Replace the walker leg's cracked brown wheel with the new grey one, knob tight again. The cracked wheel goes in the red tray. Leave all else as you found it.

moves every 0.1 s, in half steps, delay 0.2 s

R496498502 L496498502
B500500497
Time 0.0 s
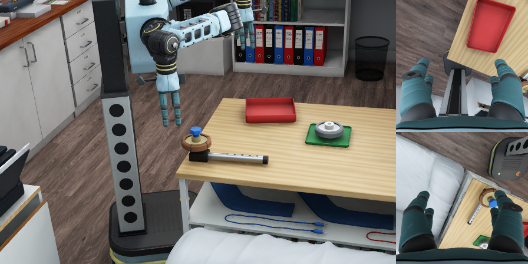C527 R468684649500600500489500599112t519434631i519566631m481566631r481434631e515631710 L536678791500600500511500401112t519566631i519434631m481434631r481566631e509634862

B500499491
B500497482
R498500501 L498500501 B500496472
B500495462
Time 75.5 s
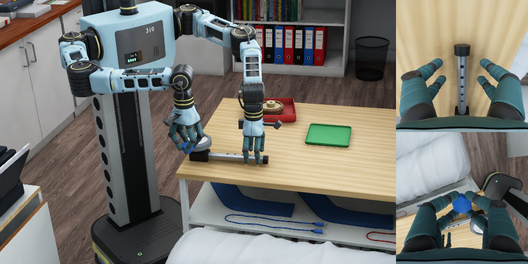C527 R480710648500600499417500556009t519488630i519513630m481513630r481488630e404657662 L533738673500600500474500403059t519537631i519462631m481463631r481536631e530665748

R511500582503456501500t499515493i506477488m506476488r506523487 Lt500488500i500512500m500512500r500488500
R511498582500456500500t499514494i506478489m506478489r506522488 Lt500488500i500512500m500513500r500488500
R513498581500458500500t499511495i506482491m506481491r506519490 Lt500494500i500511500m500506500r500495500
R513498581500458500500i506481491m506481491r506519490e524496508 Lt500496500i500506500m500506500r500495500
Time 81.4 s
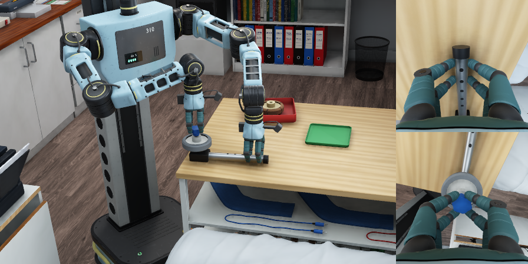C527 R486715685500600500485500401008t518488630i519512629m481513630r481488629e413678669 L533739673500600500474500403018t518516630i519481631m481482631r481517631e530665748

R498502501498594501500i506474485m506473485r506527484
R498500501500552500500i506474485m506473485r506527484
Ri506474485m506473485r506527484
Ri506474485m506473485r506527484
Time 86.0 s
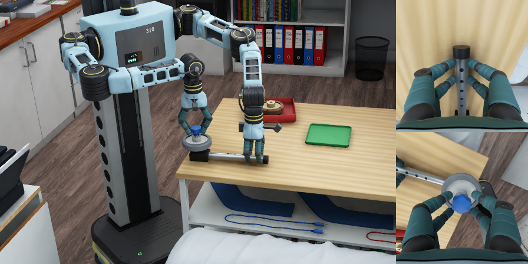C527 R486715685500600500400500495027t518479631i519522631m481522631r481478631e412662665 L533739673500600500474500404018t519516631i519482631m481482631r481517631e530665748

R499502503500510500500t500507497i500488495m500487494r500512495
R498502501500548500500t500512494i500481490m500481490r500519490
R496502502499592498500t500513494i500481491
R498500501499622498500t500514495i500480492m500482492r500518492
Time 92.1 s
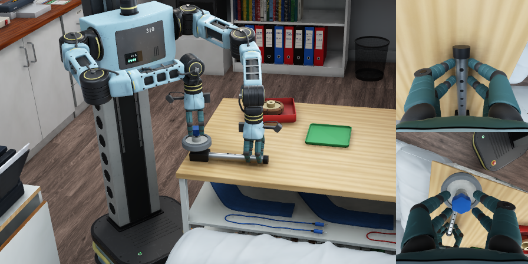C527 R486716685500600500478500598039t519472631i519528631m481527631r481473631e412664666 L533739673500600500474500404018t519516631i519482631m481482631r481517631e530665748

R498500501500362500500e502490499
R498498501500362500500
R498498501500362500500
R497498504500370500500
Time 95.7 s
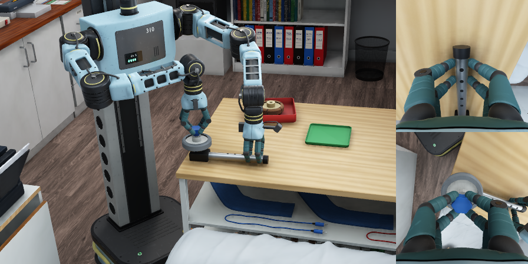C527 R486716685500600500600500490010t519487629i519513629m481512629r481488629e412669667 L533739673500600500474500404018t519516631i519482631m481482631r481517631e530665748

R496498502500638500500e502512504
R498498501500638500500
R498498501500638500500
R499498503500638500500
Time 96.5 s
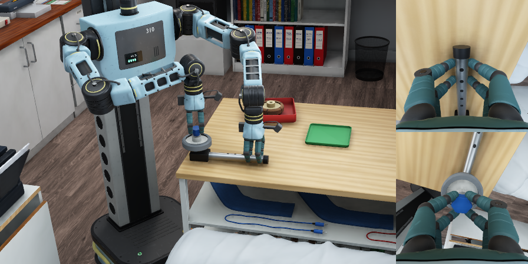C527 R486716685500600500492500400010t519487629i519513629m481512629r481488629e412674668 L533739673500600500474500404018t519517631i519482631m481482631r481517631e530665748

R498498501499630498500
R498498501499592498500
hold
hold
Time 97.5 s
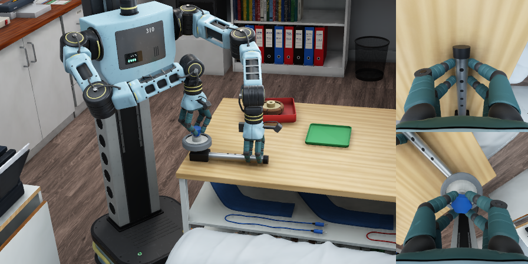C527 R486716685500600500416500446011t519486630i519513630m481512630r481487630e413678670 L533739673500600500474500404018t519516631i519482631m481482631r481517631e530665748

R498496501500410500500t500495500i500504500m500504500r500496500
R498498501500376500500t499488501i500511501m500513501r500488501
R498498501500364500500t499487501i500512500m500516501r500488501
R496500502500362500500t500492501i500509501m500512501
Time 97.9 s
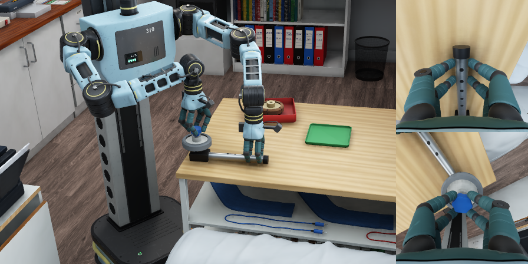C527 R486716685500600500431500428018t519483630i519518630m481515630r481484630e413676669 L533739673500600500474500404018t519516631i519482631m481482631r481517631e530665748

R498498501500362500500i500504500m500505500e498476492
R498498501500362500500
R498498501500362500500m500499500
R498498501500362500500
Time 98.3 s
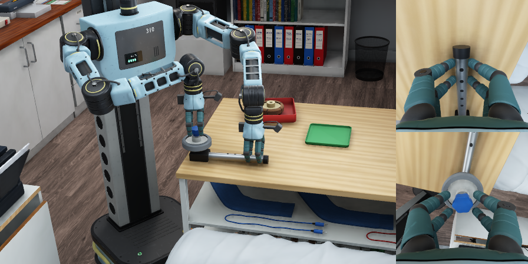C527 R486716685500600500516500401039t519472631i519528631m481528631r481473631e412672667 L533739673500600500474500403018t519516631i519482631m481482631r481517631e530665748

R498498501500362500500
R499498503500362500500
R498500501501364502500
R498500501501364502500e501484497
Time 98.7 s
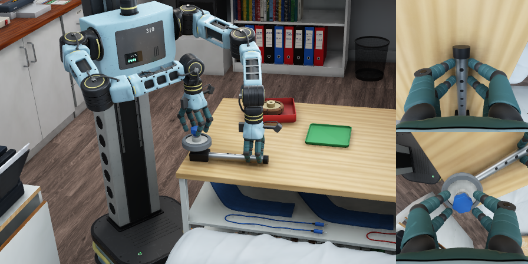C527 R486716685500600499583499445039t519472631i519528631m481528631r481473631e412670667 L533739673500600500474500404018t519516631i519482631m481482631r481517631e530665748

R498498501500362500500
R498498501500362500500
R496498502500362500500
R498500501500362500500
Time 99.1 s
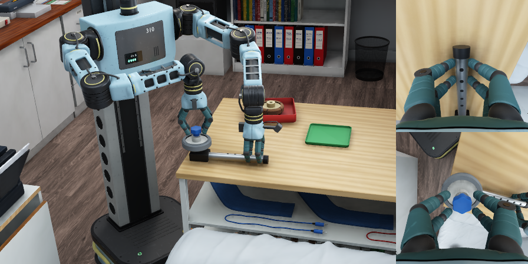C527 R486716685500600500597500524039t519472631i519528631m481527631r481473631e412668666 L533739673500600500474500404018t519516631i519482631m481482631r481517631e530665748

R499500503500362500500
R499500503500362500500e504484498
R499498503500362500500
R498498501500362500500
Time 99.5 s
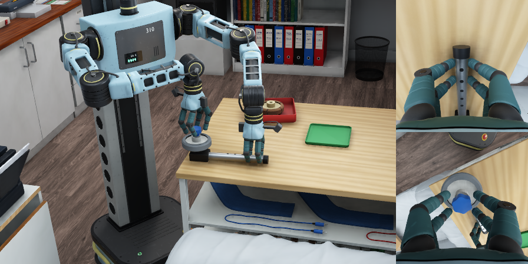C527 R486716685500600500548500588039t519472631i519528631m481527631r481473631e412666666 L533739673500600500474500404018t519516631i519482631m481482631r481517631e530665748

R498498501500362500500
R498498501500362500500
R496498502500362500500
R496498502500362500500e502488499
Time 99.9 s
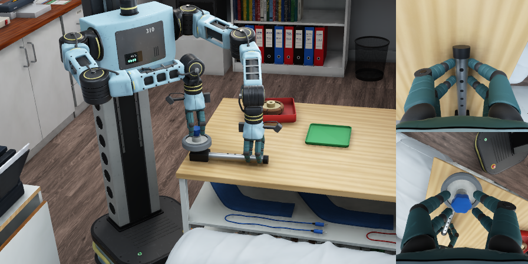C527 R486716685500600500468500595039t519472631i519528631m481527631r481473631e412664666 L533739673500600500474500404018t519516631i519482631m481482631r481517631e530665748

R498498501500362500500
R498498501500362500500
R499500503500370500500
R499500503499408498500
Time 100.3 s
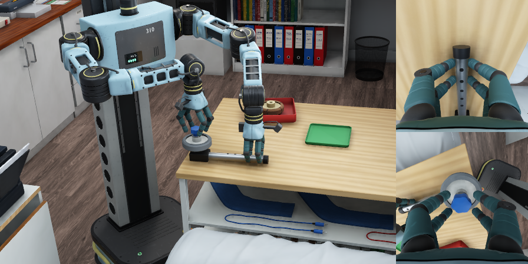C527 R486716685500600500413500550039t519472631i519528631m481527631r481473631e412663665 L533739673500600500474500404018t519516631i519482631m481482631r481517631e530665748

hold
hold
R498498501500498500500
hold
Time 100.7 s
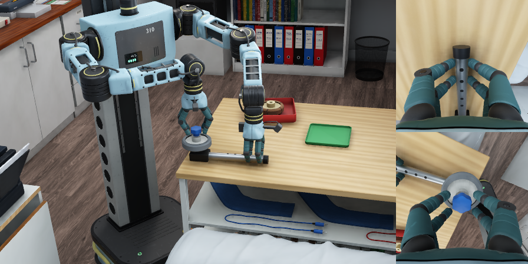C527 R486716685500600500400500491039t519472631i519528631m481527631r481473631e412663665 L533739673500600500474500404018t519516631i519482631m481482631r481517631e530665748

hold
R496498502t500506500i500495500m500495500r500505500
R496498502500502500500t500512500i500489500m500489500r500511500
Ri500489500m500489500r500511500
R498498501500502500500t500511500i500489500m500489500r500511500
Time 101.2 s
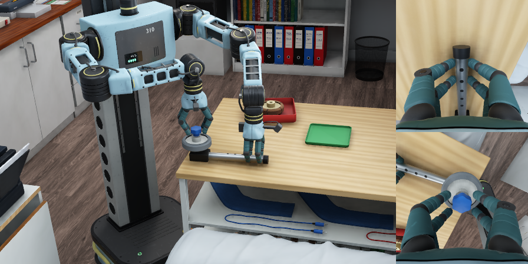C527 R486716685500600500400500491030t519477631i519524631m481524631r481476631e412662665 L533739673500600500474500404018t519516631i519482631m481482631r481517631e530665748

R498500501500504500500t500502499i500496499m500496499r500504499
R498502501500510500500t500507496i500489495m500489495r500511495
R496502502500548500500t499512494i500481491m500482491r500518491
R498500501500590500500i500482492m500484492e500498500
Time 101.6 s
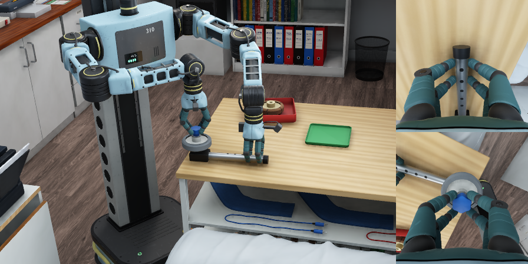C527 R486716685500600500400500494015t519484630i519516630m481515630r481485630e412663665 L533739673500600500474500404018t519516631i519482631m481482631r481517631e530665748

R498498501500622500500i500485493m500486494r500515493
R498498501500634500500t500512495i500483492m500484493r500518492
R496498502500638500500t500514494i500480490m500481491r500520490
R497498504500638500500t500516493i500477488m500478489r500523488
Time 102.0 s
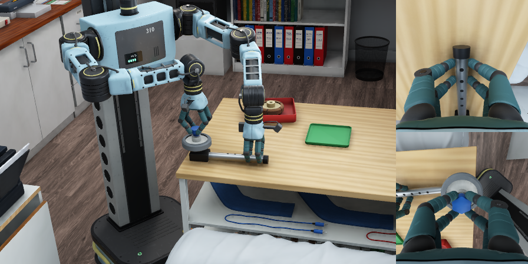C527 R486716685500600500415500553011t519486629i519513629m481512629r481487629e412663665 L533739673500600500474500404018t519516631i519482631m481482631r481517631e530665748

R496498502498638501500
R496498502498638501500m500479489
R498498501500638500500e501506502
R498498501500638500500
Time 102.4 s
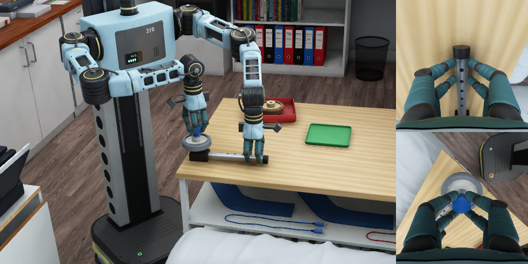C527 R486716685500600500481500598009t519487629i519513629m481511629r481487629e412665666 L533739673500600500474500404018t519516631i519482631m481482631r481517631e530665748

R496498502500638500500
R496498502500638500500
R496498502500638500500e501508502
R496498502500638500500
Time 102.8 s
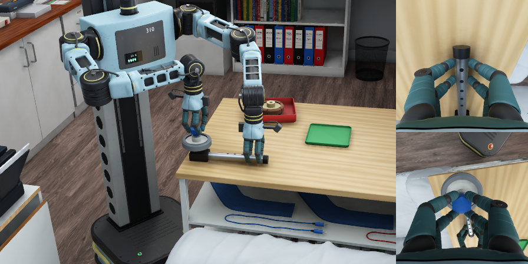C527 R486716685500600500551500586009t519487629i519513629m481511629r481488629e412666666 L533739673500600500474500404018t519516631i519482631m481482631r481517631e530665748

R497498504500638500500
R497498504500638500500
R496498502500638500500
R496498502500636500500e501508502
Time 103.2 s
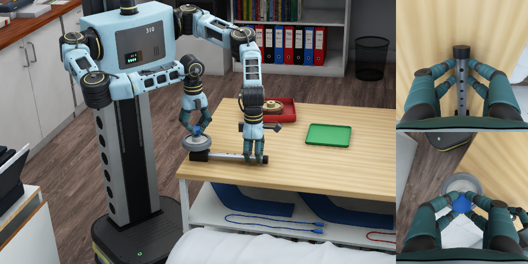C527 R486716685500600500598500521009t519487629i519513629m481512629r481488629e412668666 L533739673500600500474500404018t519516631i519482631m481482631r481517631e530665748

R496498502500636500500
R496498502500638500500
R497498504500638500500
R497498504500638500500
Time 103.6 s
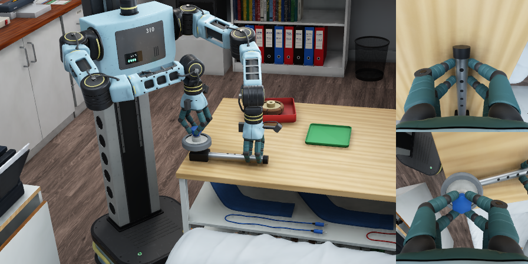C527 R486716685500600500582500443009t519488629i519513629m481512629r481488629e412670667 L533739673500600500474500404018t519516631i519482631m481482631r481517631e530665748

R497498504498638501500
R496498502498638501500e503514505
R498498501500638500500
R498498501499638498500
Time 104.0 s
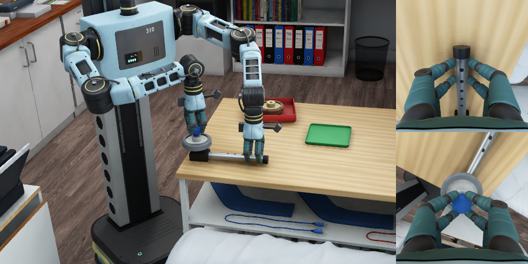C527 R486716685500600500503500400009t520487629i519513629m481512629r481488629e412674668 L533739673500600500474500404018t519516631i519482631m481482631r481517631e530665748

R498498501500638500500
R496498502498630501500
R497498504500592500500e503510505
hold
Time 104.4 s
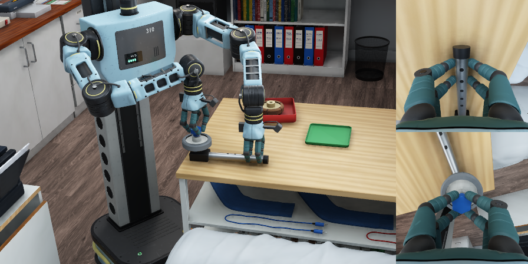C527 R486716685500600500436500423009t520487629i519513629m481511629r481488629e412676669 L533739673500600500474500404018t519516631i519482631m481482631r481517631e530665748

hold
R498498501t499509496i500484492m500487494r500515493
Rt499508497i500485493m500488495r500514494
Rt499506497i500489495m500491496r500511495
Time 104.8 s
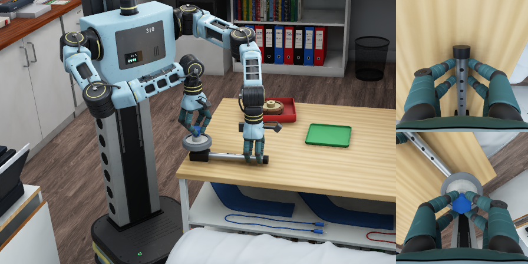C527 R486716685500600500416500446010t519487629i519513629m481512629r481487629e412678669 L533739673500600500474500404018t519516631i519482631m481482631r481517631e530665748

Rt500503499i500496498m500497498r500504498 Lt499487496m501524489r501478490
R496496502500492500500t500499500i500501500m500501500r500499500
R496496502500458500500t500498500i500503500m500502500r500497500
R498498501500418500500t500496500i500504500m500504500r500496500
R498498501500388500500t499488501i500512501m500513501r500489501 Lt500488496i501520491m501523490r501479491
R498498501500376500500t499486501i500514501m500516501r500487501 Lt500489496i501519492m501522490r501480491
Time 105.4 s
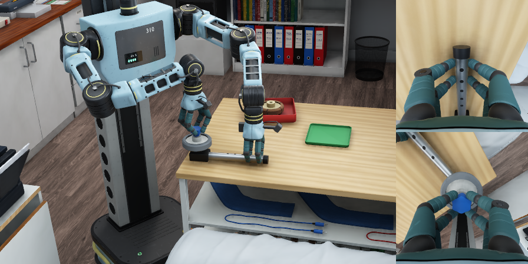C527 R486716685500600500424500435015t520485629i519516629m481514629r481484630e412677669 L533739673500600500474500404018t518517631i519482631m481482631r481517631e530665748

R498498501500374500500t499489501i500509501m500512501r500490501e498478492 Li501519492m501521490r501481491
R498498501500374500500t500496501i500504501m500505501r500495501 Lm501521491r501481492
R498498501500374500500t500500501 Li501518492m501521491r501481492
R498498501500374500500 Li501518492m501521491r501481492
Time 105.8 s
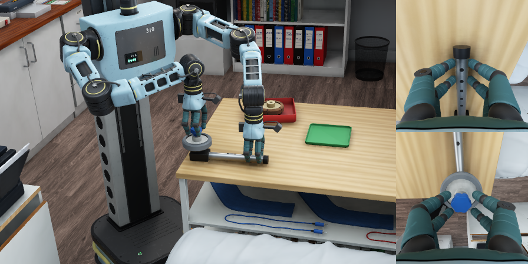C527 R486716685500600500487500401040t519472630i519527630m481527630r481473630e412673668 L533739673500600500474500404019t518517631i519482631m481482631r481517631e530665748

R498498501500374500500t500501500 Li501518492m501521491r501481492
R498500501500376500500
R499500503502376499500e500484496
R499498503502376499500
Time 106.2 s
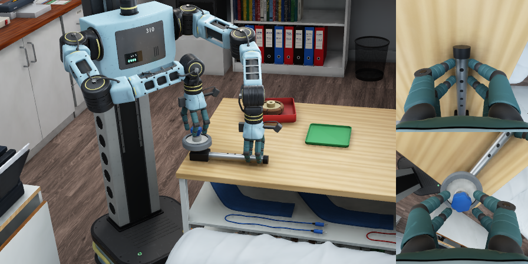C527 R486716685500600499558500419039t519472631i519528631m481528631r481472631e412671667 L533739673500600500474500404019t518517631i519482631m481482631r481517631e530665748

R498498501500374500500
R498498501500374500500
R498498501500374500500
R498500501500374500500
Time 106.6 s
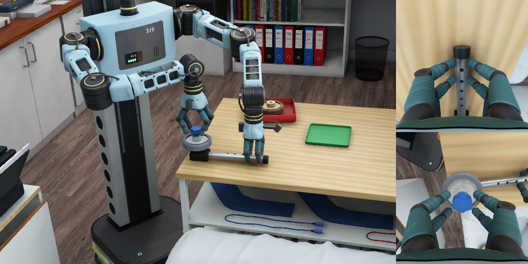C527 R486716685500600500598500480039t519473631i519528631m481528631r481472631e412669666 L533739673500600500474500404019t518517631i519482631m481482631r481517631e530665748

R498500501500374500500e501484497
R498500501500382500500
R498498501500416500500
hold
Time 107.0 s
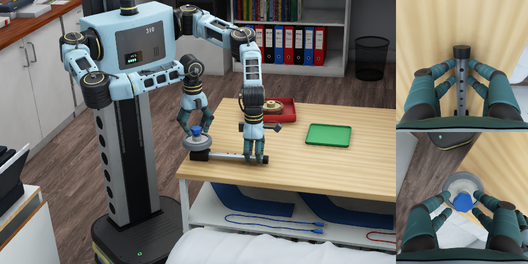C527 R486716685500600500589500545039t519473631i519528631m481527631r481472631e412668666 L533739673500600500474500404019t518517631i519482631m481482631r481517631e530665748

hold
hold
hold
R498498505t500506500i500494500m500495500r500506500
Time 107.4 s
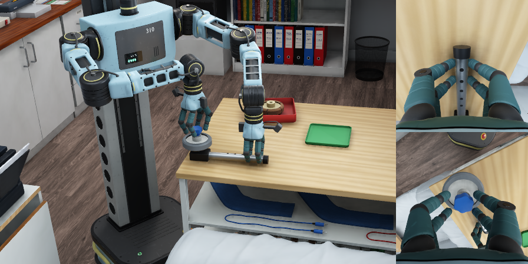C527 R486716685500600500567500574039t519473631i519528631m481527631r481472631e412666666 L533739673500600500473500404019t518517631i519482631m481482631r481517631e530665748

R499498507500502500500t500512500i500488500m500489500r500512500
Rt500512500i500488500m500489500r500512500
R500498504500502500500t500510500i500489500m500489500r500511500
R499500503500504500500i500495500m500496500r500505500
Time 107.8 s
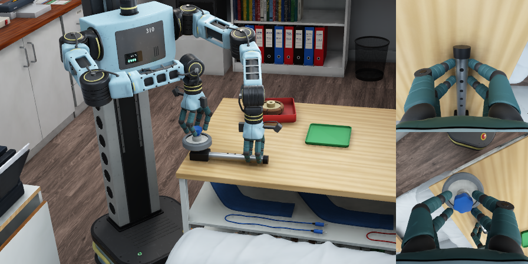C527 R486716686500600500567500574030t519478631i519523631m481524631r481476631e412666666 L533739673500600500473500404019t518517631i519482631m481482631r481517631e530665748

R498502501500510500500t500501500i500496500r500501500
R498502501500546500500t500507497i500489496m500490496r500512495
R498502501500586500500t500514493i500479489m500479490r500523489
R498500501500618500500t500518491i500475486m500473486r500527486
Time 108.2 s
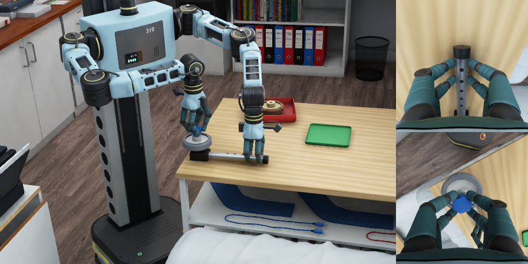C527 R486716686500600500571500571013t519485632i519515631m481517631r481484632e412667666 L533739673500600500473500404019t518517631i519482631m481482631r481517631e530665748

R498500501500630500500t500514494i500479489m500478490r500522489
R498500501500632500500t499516493i500475486m500475487r500526486e501506502
R498500501500632500500t499516492i500474485m500474486r500527485
R498498501500632500500 Lt500488495i500518492m500522490
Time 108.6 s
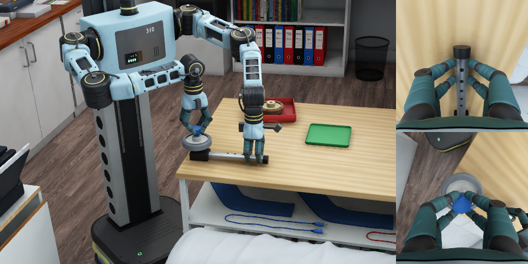C527 R486716686500600500598500521007t519489629i519512630m481514630r481487630e412669667 L533739673500600500473500404019t518517631i519482630m481482631r481517631e530665748

R496498502500632500500t499515493i500475486m500475487
R496498502500632500500
R497500504498628501500 Lt500487495i500520491m500524489r500479490
R496498502498612501500t499514493i500476486r500525486 Lt500485495i500522490m500526488r500477489
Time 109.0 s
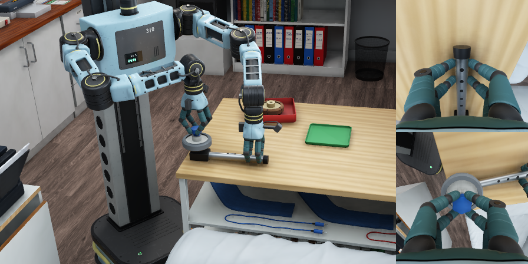C527 R486716686500600500584500445006t519489629i519512630m481513630r481487630e412670667 L533739673500600500473500404019t518517631i519482630m481482631r481517631e530665748

R499498503499592498500 Li500523489m500527486r500476488
R498498501499570498500 Lt500485494
R496498502500554500500e501504502 Li500523490m500526487
R496498502500542500500t499512495i500479489m500479490r500522489 Li500522490r500477489
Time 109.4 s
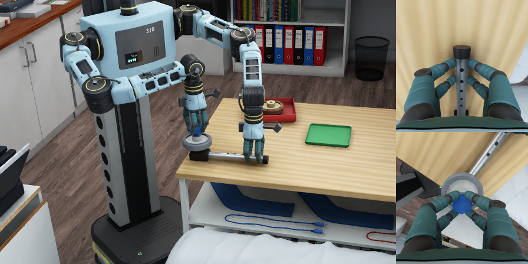C527 R486717686500600500529500404006t519489629i519512630m481513630r481487630e413673668 L533739673500600500473500404018t518517631i519482630m481482631r481517631e530665748

R496498502500534500500t499510496i500482491m500482491r500519491
R496498502500528500500t499512495i500479489m500479489r500522489
R496498502500524500500t499514493i500477487m500476487r500524487
R498498501500524500500i500476487m500475487r500525487
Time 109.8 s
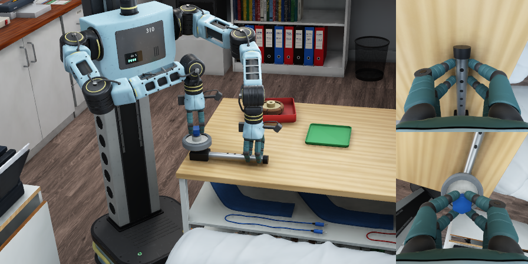C527 R486716686500600500499500400007t519489630i519512630m481514630r481487630e413674668 L533739673500600500473500404018t518517631i519482630m481482631r481517631e530665748

R498498501500524500500
R498498501500524500500
R496498502498522501500
R496498500498518501500
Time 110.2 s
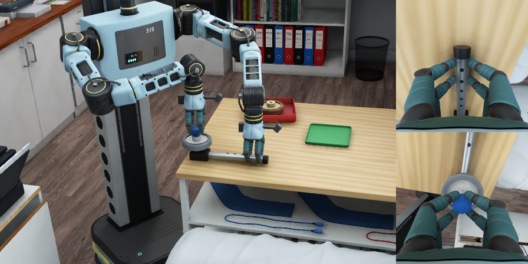C527 R486716686500600500487500401006t519489630i519511630m481514630r481487630e413675668 L533739673500600500473500404018t518517631i519482630m481482631r481517631e530665748

R496498500499514498500
R496498502499512498500
R496498502500510500500
R498498501500510500500t499515492r500525486
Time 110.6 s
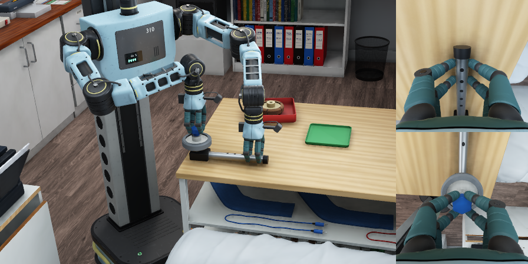C527 R486716686500600500475500403006t519489630i519511630m481514630r481488630e413675669 L533739673500600500473500404018t518517631i519482630m481482631r481517631e530665748

R497498499500508500500
R498498501500508500500
R496498502500510500500t499516492i500475485m500474486r500526485
R496498502500510500500i500474485m500473485r500527485
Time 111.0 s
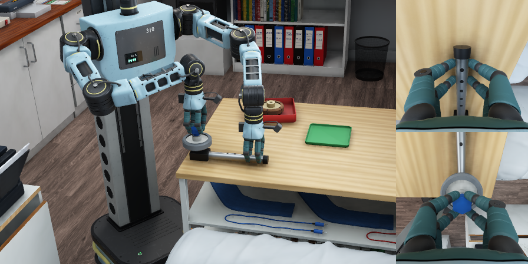C527 R486716686500600500471500404006t519489629i519511630m481514630r481488630e413675669 L533739673500600500473500404018t518517631i519482630m481482631r481517631e530665748

R496498502500510500500
R496498502500508500500
R496498502499510498500
R498498501499510498500
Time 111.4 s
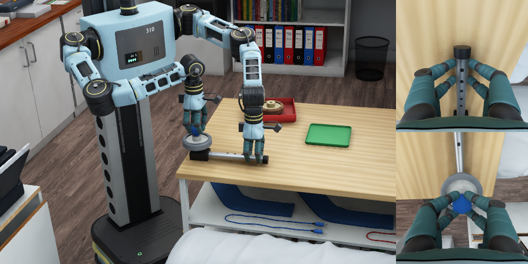C527 R486716686500600500466500406005t519489629i519511630m481514630r481488630e413676669 L533739673500600500473500404018t518517631i519483630m481482631r481517631e530665748

R497498499500510500500 Li499522490m499527487r499476488
R497500499500510500500e501492497
R498498501500500500500e500500500 L499498503500500500500
hold
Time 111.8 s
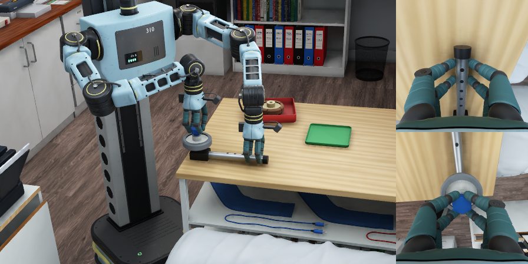C527 R486716686500600500463500407005t519489629i519510630m481514630r481488630e413676669 L533739673500600500473500404018t518517631i519483630m481482631r481517631e530665748

hold
hold
hold
R496498502499496498500t499517492 Li499520492m499524489r499478490
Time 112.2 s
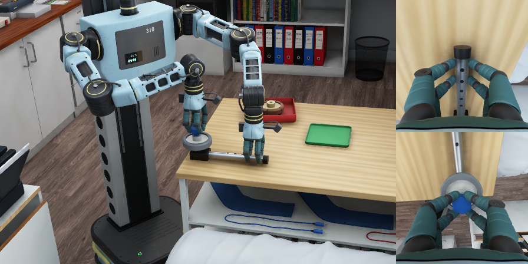C527 R486716686500600501464500407005t519490629i519510630m481513630r481488630e413676669 L533739673500600500473500404018t518517631i519483630m481482631r481517631e530665748

R496498502499492498500t499511495i500481490m500479490r500521489 Lt500493498i500509497m500511496r500490496
R498498501500492500500t499493500i500502498m500499498r500500498 Lt500501500i500499500m500499500r500501500
R498496501t499476502i500522501m500520501r500480501 L498496501t500503500i500498500m500497500r500503500
R498486501t499473502i500527501m500525501r500475501e503484496 L498484501t500505500i500496500m500496500r500504500
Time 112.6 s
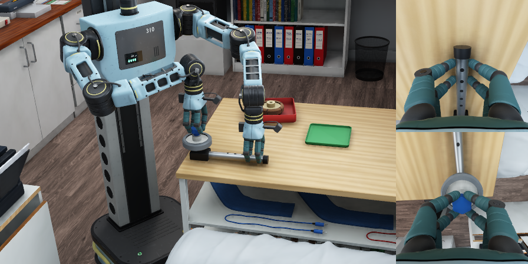C527 R486716686500600500467500406005t520490629i519511630m481513630r481487630e413676669 L533739673500600500473500404019t518517631i519482631m481482631r481517631e530665748

R498472501t499474501i500530501m500526501r500473501e500470491 L496466502t500513500i500487500m500488500r500513500
R498450501t500489500i500515500m500514500r500484500e503450487 L496440502t500519500i500481500m500482500r500519500
R496434502t500498500i500505500m500505500r500494500e505442488 L496420502t500515500i500484500r500516500
R497422504r500501500e506434490 L497406504m500490500
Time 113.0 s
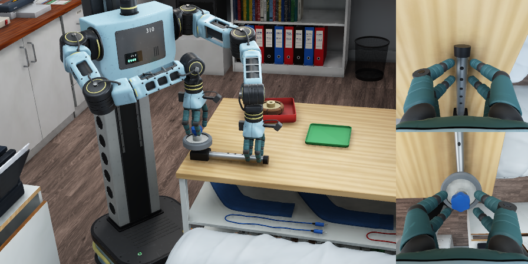C527 R486714686500600501468501405059t518461631i519537631m481536631r481464631e413671668 L533736673500600500473500404036t518527631i519475631m481475631r481525631e531663748

R499422503r500502500e505432493 L499402503i500496500
R499436503e504440495 L499402503
R498454501500500500500e503450496 L498406501
R498474501 L496424502
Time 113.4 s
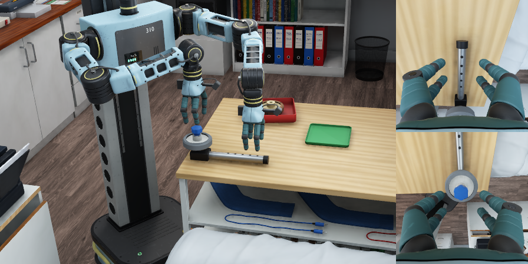C527 R486701686500600500468500405061t518462631i519538631m481538631r481462631e414660666 L533720673500600500473500404059t518538631i519462631m481462631r481537631e533655750

R498486501 L496444502
L499466503
L499484503
hold
